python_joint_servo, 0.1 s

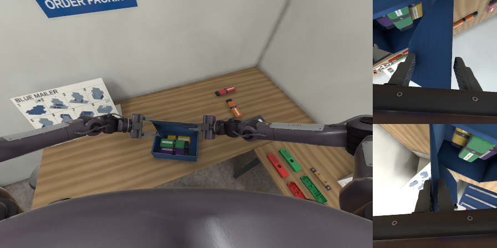R joints 68 49 -115 98 6 13 28, 485 -25 160, 29 85 -44, -88 5 -48, 8. L joints 60 65 -99 94 -12 35 14, 475 149 171, 18 -88 -44, 88 -6 48, 59. Torso joints 759. Base. Head 0 57. Camera 125 1 756, 54 0 -84, 0 -100 0
right.servo_j([1.187, 0.856, -2.002, 1.707, 0.100, 0.227, 0.487])
right.gripper.move(0.008)
left.servo_j([1.049, 1.129, -1.725, 1.643, -0.214, 0.613, 0.242])
left.gripper.move(0.059)
torso.move(0.759)
base.move(0.000, 0.000, 0.000)
head.move(0.001, 1.002)

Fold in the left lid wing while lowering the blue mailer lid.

right.servo_j([1.115, 0.862, -2.022, 1.724, 0.235, 0.180, 0.311])
right.gripper.move(0.006)
left.servo_j([0.969, 1.160, -1.735, 1.677, -0.072, 0.583, 0.107])
